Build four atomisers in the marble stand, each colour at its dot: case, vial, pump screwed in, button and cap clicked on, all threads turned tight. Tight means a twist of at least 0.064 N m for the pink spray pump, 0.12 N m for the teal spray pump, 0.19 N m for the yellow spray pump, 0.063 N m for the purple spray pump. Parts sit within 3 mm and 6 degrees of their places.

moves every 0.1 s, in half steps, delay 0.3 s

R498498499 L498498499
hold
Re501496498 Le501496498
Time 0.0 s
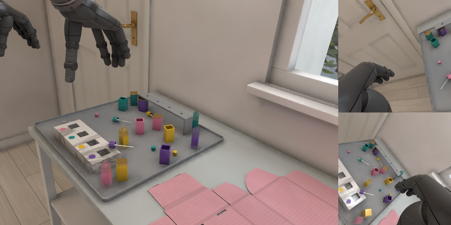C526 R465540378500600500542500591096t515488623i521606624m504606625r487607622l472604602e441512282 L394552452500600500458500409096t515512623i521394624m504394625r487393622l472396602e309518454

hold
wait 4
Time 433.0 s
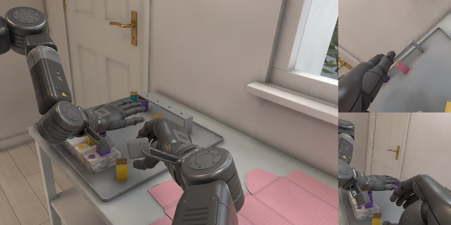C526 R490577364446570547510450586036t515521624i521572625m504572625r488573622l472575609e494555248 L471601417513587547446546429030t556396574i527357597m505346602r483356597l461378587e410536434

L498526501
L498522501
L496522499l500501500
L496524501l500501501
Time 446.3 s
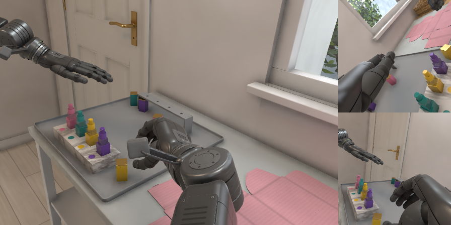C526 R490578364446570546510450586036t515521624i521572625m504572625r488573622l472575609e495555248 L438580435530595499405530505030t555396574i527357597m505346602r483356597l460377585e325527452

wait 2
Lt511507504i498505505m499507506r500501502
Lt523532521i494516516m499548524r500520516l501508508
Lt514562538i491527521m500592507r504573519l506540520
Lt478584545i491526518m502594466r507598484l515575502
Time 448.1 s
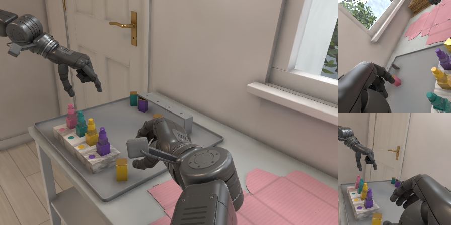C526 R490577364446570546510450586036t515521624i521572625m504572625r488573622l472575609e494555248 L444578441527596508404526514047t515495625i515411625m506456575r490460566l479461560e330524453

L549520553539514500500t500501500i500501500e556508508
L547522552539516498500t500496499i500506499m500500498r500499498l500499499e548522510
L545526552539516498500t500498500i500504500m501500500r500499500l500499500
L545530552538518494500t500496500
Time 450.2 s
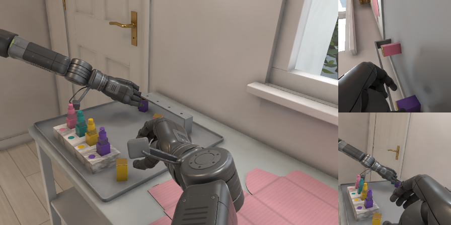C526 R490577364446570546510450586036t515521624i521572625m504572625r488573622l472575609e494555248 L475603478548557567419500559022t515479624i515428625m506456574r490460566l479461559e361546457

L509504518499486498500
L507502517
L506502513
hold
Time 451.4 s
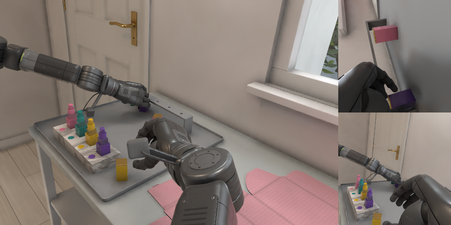C526 R490577364446570547510450586036t515521624i521572625m504572625r488573622l472575609e494555248 L480607484534556576409500541015t515474624i515431625m506457573r490460566l479461559e368556455

Lt501487496i502513496m500499499r500500498l500499498
Lt502478492i503522492m500500497r500500497l501500497
Lt502476492i503523492m500500497r500500497l501500497
Lt502476492i504523491m500500497r500500497l501500497
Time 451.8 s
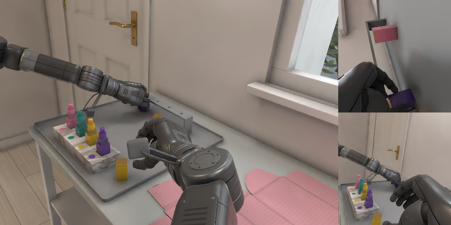C526 R490577364446570547510450586036t515521624i521572625m504572625r488573622l472575609e494555248 L480607484534556576409500541012t515473624i515434625m506457573r490460566l479461559e368556455

Lm500500497r500500497
Lm500500497r500500497l500500498
Lm500500497r500500497l500500498
hold
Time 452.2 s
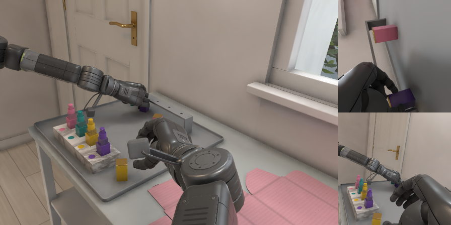C526 R490577364446570547510450586036t515521624i521572625m504572625r488573622l472575609e494555248 L481607484533556576409500541010t515471624i516435625m506457569r490460562l479461555e368556455

L497500505500498500500m500499498r500499498l500499498
L496498501
L493498498
L488496493500504500500t503476491i503522492m500499498r500499499l500499499
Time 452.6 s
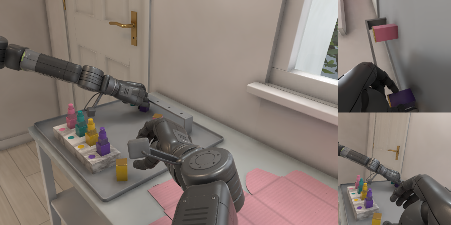C526 R490577364446570547510450586036t515521624i521572625m504572625r488573622l472575609e494555248 L481607485533556576408500540010t515471624i516435625m506457565r490460559l479461553e368556455

L482496486500512500500t502483495i501516495
L475496484500522500500t502490498i500509498r500499499l500499499
L473498482500528500500m500499500r499499499l500499499
L471498485500528500500
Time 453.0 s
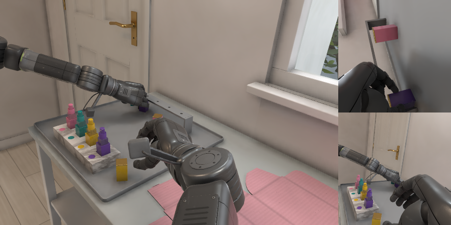C526 R490577365446570546510450586036t515521624i521572625m504572625r488573622l472575609e494555248 L480607484534556576409500541011t515471624i517435625m506456563r490459557l478459552e367556455

L476500488500526500500t501489497r500499499
L483500492498518501500
L491500496498510501500
L495500497
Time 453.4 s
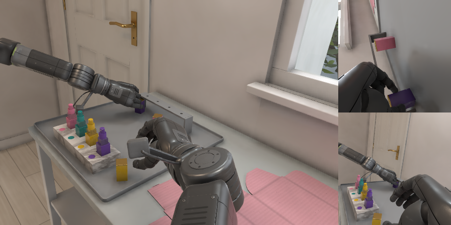C526 R490577364446570546510450586036t515521624i521572625m504572625r488573622l472575609e494555248 L475607481546556569417500556012t516472624i515434625m506455563r490458556l478458551e361552457

hold
hold
hold
Lt501495499i501506499
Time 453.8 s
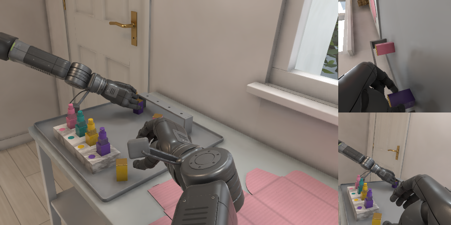C526 R490577364446570547510450586036t515521624i521572625m504572625r488573622l472575609e494555248 L474607480551556565421500561012t515471624i515434625m506455563r490458556l478458551e360547457

Lt500501500i500501500
Li500499500
Lt500501500i500498500
Lt500502500i500498500
Lt500503500i500498500
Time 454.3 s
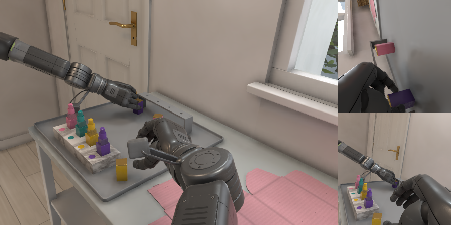C526 R490577364446570546510450586036t515521624i521572625m504572625r488573622l472575609e494555248 L474607480550557565421500561014t515472624i515433626m506455563r490458556l478458551e360547457

Lt500506500i500495500m500501504r500500503l500501503
Li500496500m500502507r500501503
Lm500502507r500502507l501502506
Lm500500506r500500504l500501504
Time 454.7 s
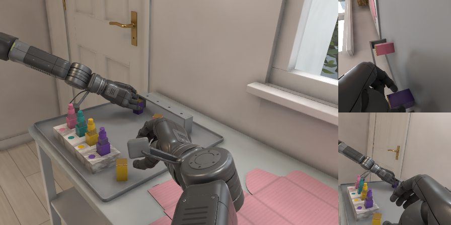C526 R490577365446570546510450586036t515521624i521572625m504572625r488573622l472575609e494555248 L474607480550557565421500561017t515475624i515430626m506455563r490458556l478458551e360547457

L500498500497500503500t500501500m500500504r500500504l500500503
L504496501488500509500l500500502
L507494502483500513500m500500502r500500502
L506488509481498513500r500500502
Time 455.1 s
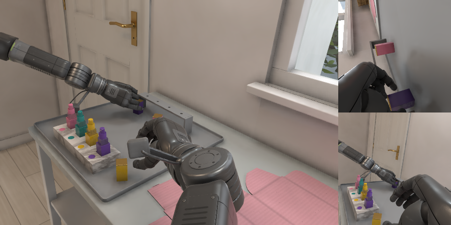C526 R490577365446570546510450586036t515521624i521572625m504572625r488573622l472575609e494555248 L474607480550557565421500561022t515479624i515427626m506457572r490459562l478460557e360547457

L503488512483496513500l501500501e568414474
L503484512483496513500r500501501e559436474
L503490510479498516500e546462478
L504490509477498516500l500501501e541478481
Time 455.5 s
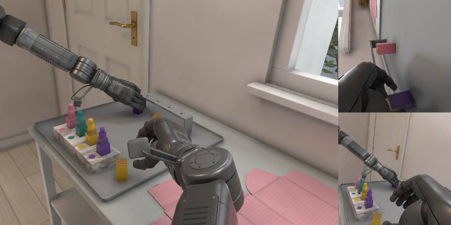C526 R490577364446570546510450586036t515521624i521572625m504572625r488573622l472575609e494555248 L475607480545567558421500561023t515479624i515426626m506457574r490459565l478460558e370533456

L504492509476496519500e535492485
L502494508477496516500e534498487
L502496508481496513500e528506490
L502496506488498509500e521506492
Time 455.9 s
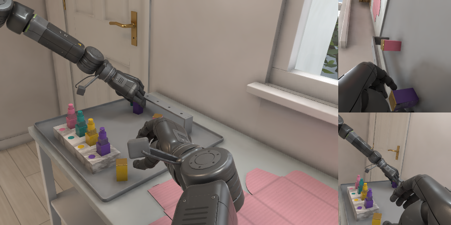C526 R490577364446570546510450586036t515521624i521572625m504572625r488573622l472575609e494555248 L476605482539577551420500560023t515479624i515426626m506457574r490460566l479460559e379524451

L501494502493498506500
hold
L498498499
hold
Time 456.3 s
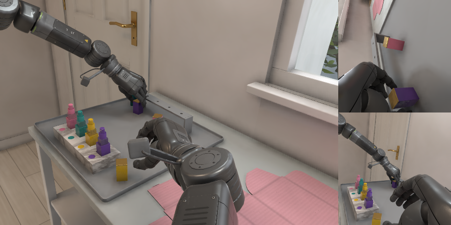C526 R490577365446570547510450586036t515521624i521572625m504572625r488573622l472575609e494555248 L477605483529586541419500559023t515479624i515426626m506457574r490460566l479461560e384524449

Lt500497500i500504500
Lt500495500i500506500
Li500506500
Lt500496500i500506499
Lt500496500i500506499
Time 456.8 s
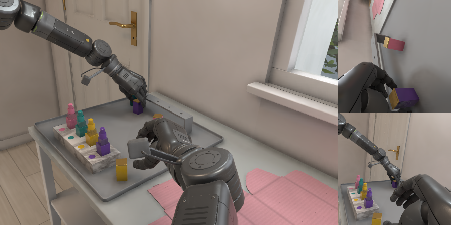C526 R490577364446570546510450586036t515521624i521572625m504572625r488573622l472575609e494555248 L477605483529587541419499558020t515478624i515428626m506457574r490460566l479461560e385524449

Li500505500
Lt501496499i501505499
Lt501486496i502514496m500500497r500500498l500499498
Lt502477492i503522491r500500497l501500497
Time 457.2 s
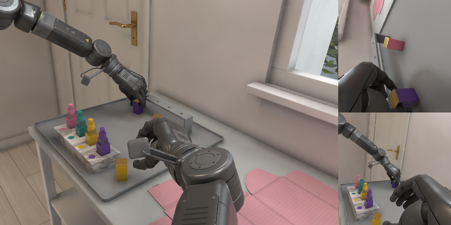C526 R490577364446570547510450586036t515521624i521572625m504572625r488573622l472575609e494555248 L477605483529587541419500558014t515474624i515434625m506457574r490460566l479461560e385524449

Lt502476492i503523491m500500497l501499497
Lt502475492i504524491m500500497r500500497l501499497
Lm500500497r500500497
Lm500500497r500500497l500500498
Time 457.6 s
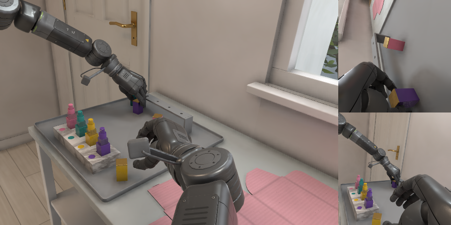C526 R490577364446570546510450586036t515521624i521572625m504572625r488573622l472575609e494555248 L477605483529587541419500558011t515472624i515436625m506457571r490460563l479461557e385524449

Lm500500497r500500497l500500498
hold
Lm500500497r499499497l500499498
Le495510505
Le484518510
Lm500499498r500499499l500499499e481524513
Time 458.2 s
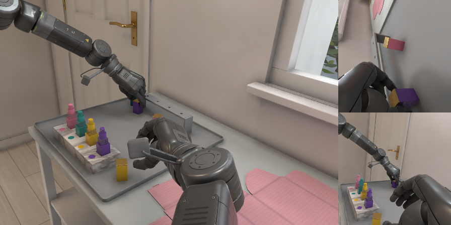C526 R490577364446570546510450586036t515521624i521572625m504572625r488573622l472575609e494555248 L477605483529587541419500558011t515472624i515436625m506456566r491460559l479460553e385524449

Le485528514
Le483528513
Lr500498499e485530512
Le487532512
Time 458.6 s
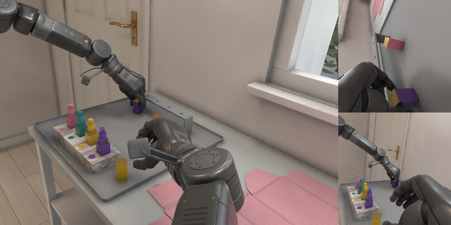C526 R490577364446570546510450586036t515521624i521572625m504572625r488573622l472575609e494555248 L477605483529587541419499558011t515472624i515436625m507456563r490459557l478458552e382526450

Le484532510
Le484536510
Le484536508
Le487538507
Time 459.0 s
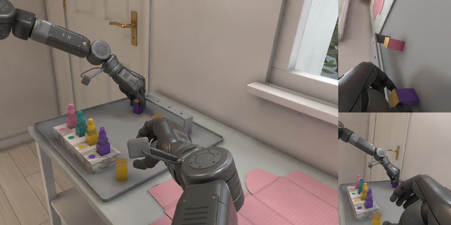C526 R490577364446570547510450586036t515521624i521572625m504572625r488573622l472575609e494555247 L477605483529587541419499558011t515472624i515436625m507455563r490457556l478458551e379531453

Le487538506
Le489542505
L499498498e490544503
Le492544502
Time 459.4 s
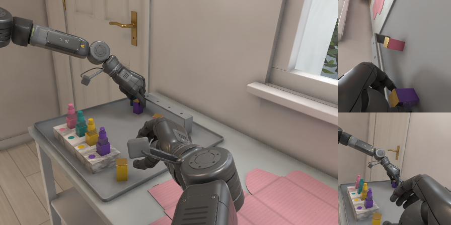C526 R490577364446570547510450586036t515521624i521572625m504572625r488573622l472575609e494555247 L477605483529587541419499558011t515472624i515436625m507455563r490457556l478458551e376538454

Le494546500
Le496546499
Le497548497
Le498550494
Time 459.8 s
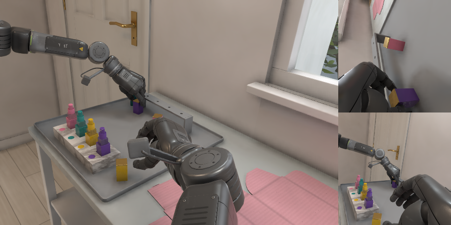C526 R490577364446570546510450586036t515521624i521572625m504572625r488573622l472575609e494555248 L477605483529587541419499558011t515472624i515436625m507455563r490457556l478458551e373546455

Le502550491
Le505550488
Le507550488
Le510550485
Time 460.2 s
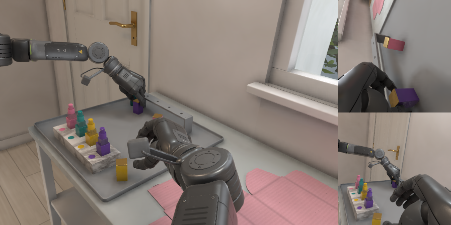C526 R490577364446570546510450586036t515521624i521572625m504572625r488573622l472575609e494555248 L477605483529587541419499558011t515472624i515436625m507455563r490457556l478458551e372555455

Le512548482
Le515548479
Le517548479
Le521546476
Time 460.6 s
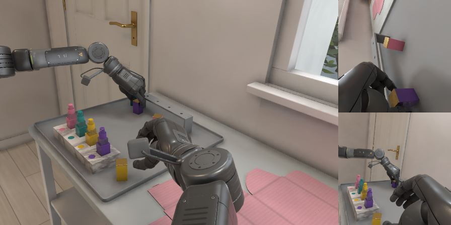C526 R490577364446570546510450586036t515521624i521572625m504572625r488573622l472575609e494555248 L477605483529587541419500558011t515472624i515436625m507455563r490457556l478458551e373564452

L498496499
L495494497
L493494496
L492494494
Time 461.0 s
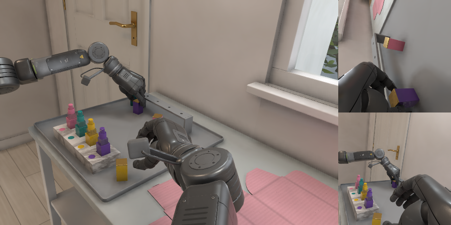C526 R490577364446570546510450586036t515521624i521572625m504572625r488573622l472575609e494555248 L477605483529587541419500558011t515472624i515436625m507455563r490457556l478458551e376574448

L489486490
L483476484
L479464468499502498500
L478458448498504499500e474506505
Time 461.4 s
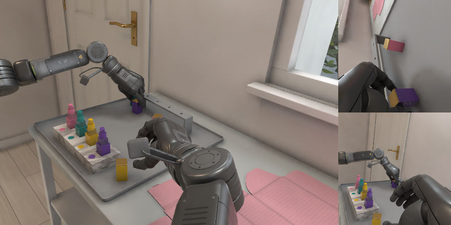C526 R490577364446570546510450586036t515521624i521572625m504572625r488573622l472575609e494555248 L476604482529587541419499558011t515472624i515436625m507455563r490457556l478458551e375575448

L480452425498506501500
L481450404500508500500
L480450394500510500500
L479454390500510500500
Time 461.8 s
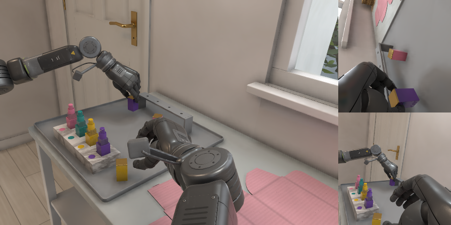C526 R490577364446570546510450586036t515521624i521572625m504572625r488573622l472575609e494555248 L472598475530587540420500559011t515472624i515436625m507455563r490457556l478458551e371575449

L479454388498510501500
L479458388498510501500
L481458387498510501500
L481460387500512500500
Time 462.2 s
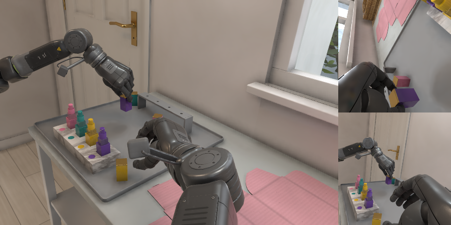C526 R490577364446570546510450586036t515521624i521572625m504572625r488573622l472575609e494555248 L469589454532586539423500564011t515472624i515436625m507455563r490457556l478458551e366576450

L481460387500510500500
L481464387500510500500
L483468387498510501500
L483474395498508501500
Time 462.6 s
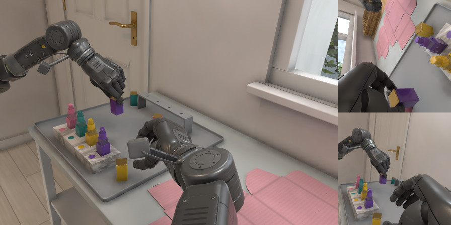C526 R490577364446570546510450586036t515521624i521572625m504572625r488573622l472575609e494555248 L465581433535586536428500569011t515472624i515436625m507455563r490457556l478458551e367576450

L486484415498506501500
L487496435500504500500
L492502463
L494502485500502500500
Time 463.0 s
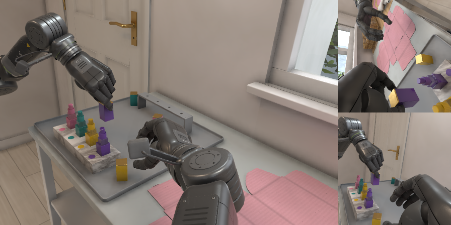C526 R490577364446570547510450586036t515521624i521572625m504572625r488573622l472575609e494555248 L462576412537587534432500573011t515472624i515436625m507455563r490457556l478458551e374575448

hold
hold
hold
L499502502498500501500
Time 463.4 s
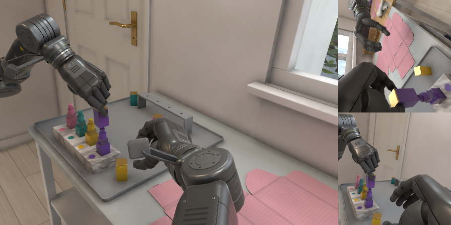C526 R490577364446570547510450586036t515521624i521572625m504572625r488573622l472575609e494555248 L461576405537587534433500574011t515472624i515436625m507455563r490457556l478458551e378575447

L501506504497498503500
L501510502
L498508501
L496508501
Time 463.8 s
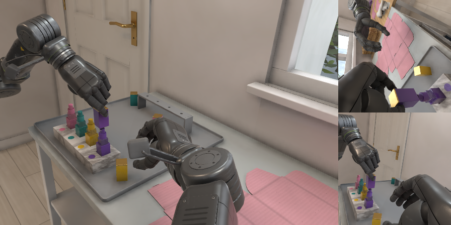C526 R490577364446570547510450586036t515521624i521572625m504572625r488573622l472575609e494555248 L461577405537587533433500575011t515472624i515436625m507455563r490457556l478458551e378576447

L496508501
L498516501
L498524499
L498528499
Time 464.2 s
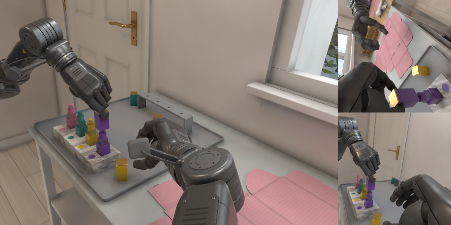C526 R490577364446570547510450586036t515521624i521572625m504572625r488573622l472575609e494555248 L462579406536588532433500574011t515472624i515436625m507455563r490457556l478458551e377577446

L496528499
L498528501
L498528501
L498520501
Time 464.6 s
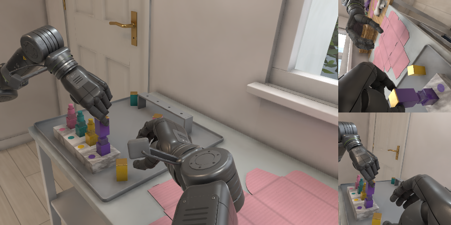C526 R490577364446570546510450586036t515521624i521572625m504572625r488573622l472575609e494555248 L462583405536588533433500574011t515472624i515436625m507455563r490457556l478458551e375579446

L496514501
hold
hold
hold
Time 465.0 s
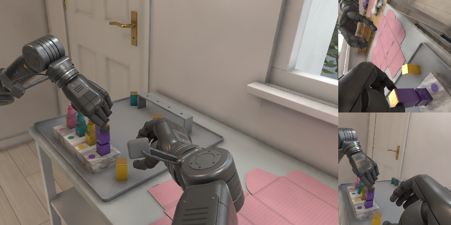C526 R490577364446570547510450586036t515521624i521572625m504572625r488573622l472575609e494555248 L462588406536588533433500574011t515472624i515436625m507455563r490457556l478458551e373582445

Lt502481494i503518494
Lt501493499i501506499
Lt500501500i500499500
Lt500501500i500499500
Lt500502500i500499500
Lt500502500i500498500
Lt500505500i500495500m500500502r500501501l500501501
Lt500504500m500501506r500501502l500500503
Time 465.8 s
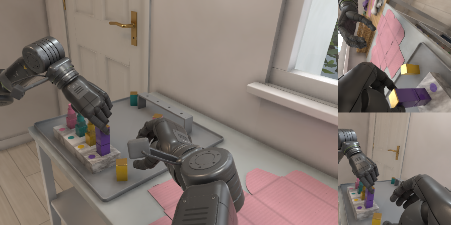C526 R490577364446570547510450586036t515521624i521572625m504572625r488573622l472575609e494555248 L461589406536588533433500574014t515474624i515434626m507455563r490457556l478458551e373583445

Lr500502506l500501504
Lm500500506r500501504l501502506
L498496501t501500500m500500506r500501506l501502503
L498482501m500500502r500501505l500500502e506486507
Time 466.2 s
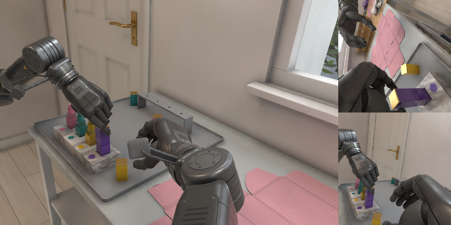C526 R490577364446570547510450586036t515521624i521572625m504572625r488573622l472575609e494555248 L462589406536588533433500574021t514478624i515429626m507456567r490458557l478458553e373583445

L498466501m500500502r500501503l500500502
L498444501m500500502r500500502
L498430499
L498422499l501501501
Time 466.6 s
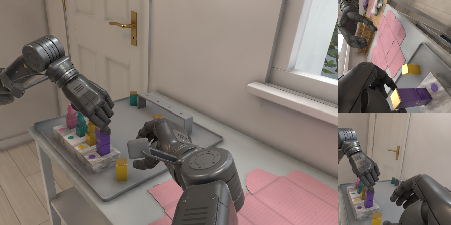C526 R490577364446570546510450586036t515521624i521572625m504572625r488573622l472575609e494555248 L462587406536588532433500574021t515479624i515428626m507457572r490460565l478460558e373582445

L498420501
L498422501
L498426501
L496450499
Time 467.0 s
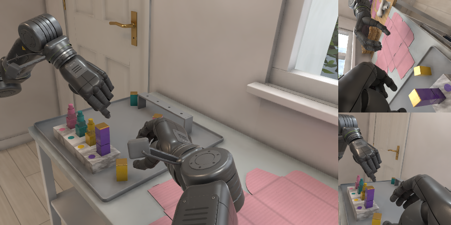C526 R490577364446570547510450586036t515521624i521572625m504572625r488573622l472575609e494555248 L462575405536588533433500574021t515478624i515428626m507457574r490460566l479461560e378575447

L496476501
hold
hold
L498498501
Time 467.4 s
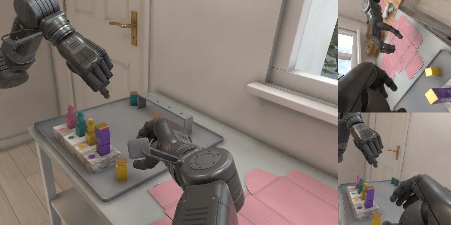C526 R490577364446570547510450586036t515521624i521572625m504572625r488573622l472575609e494555248 L462563405536588532433500574021t515478624i515428626m507457574r490460566l479461560e384567448

hold
L497498497499502498500e497496503
L496498493498506499500e493496504
L493498487496512499500e491496504
L491498482493516498500e491498504
L490498476491518498500e489498505
